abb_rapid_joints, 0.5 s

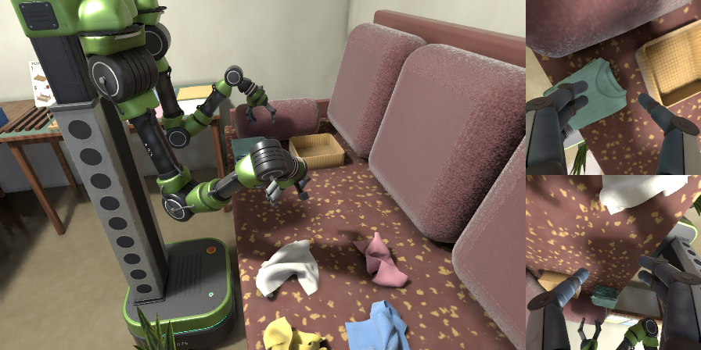R joints 34 10 122 53 -104 161, 464 -320 902, 0 42 -91, -94 -32 -15, 70, tips 0 -44 146, 12 43 147, -12 43 147. L joints 0 -3 140 8 -90 150, 469 234 901, 20 21 -96, 88 -47 9, 70, tips 0 44 146, 12 -43 146, -12 -43 147. Torso joints 519. Base. Camera 322 -1043 1454, 9 83 -55, 99 -14 -5
T_ROB_R: MoveAbsJ [34.2,9.8,121.5,53.1,-104.3,160.8], vmax, fine, tool0;
T_ROB_R: g_MoveTo 69.9;
T_ROB_R: Set_thumb [0.0,-44.2,145.7];
T_ROB_R: Set_index [11.5,42.6,146.6];
T_ROB_R: Set_middle [-11.5,42.9,146.7];
T_ROB_L: MoveAbsJ [0.2,-2.9,140.0,8.4,-90.2,150.2], vmax, fine, tool0;
T_ROB_L: g_MoveTo 70.1;
T_ROB_L: Set_thumb [0.0,44.1,145.5];
T_ROB_L: Set_index [11.5,-43.1,146.5];
T_ROB_L: Set_middle [-11.5,-43.1,146.5];
Set_torso [518.6];
Set_base [0.0,0.0,0.0];

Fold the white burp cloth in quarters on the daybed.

T_ROB_R: MoveAbsJ [35.3,10.8,118.4,52.1,-105.1,153.0], vmax, fine, tool0;
T_ROB_R: g_MoveTo 55.8;
T_ROB_R: Set_thumb [0.0,-35.2,145.7];
T_ROB_R: Set_index [11.5,33.6,146.6];
T_ROB_R: Set_middle [-11.5,33.9,146.7];
T_ROB_L: MoveAbsJ [-2.7,-0.6,135.9,8.8,-89.0,149.4], vmax, fine, tool0;
T_ROB_L: g_MoveTo 56.0;
T_ROB_L: Set_thumb [0.0,35.1,145.5];
T_ROB_L: Set_index [11.5,-34.1,146.5];
T_ROB_L: Set_middle [-11.5,-34.2,146.5];
Set_base [0.1,0.0,0.0];
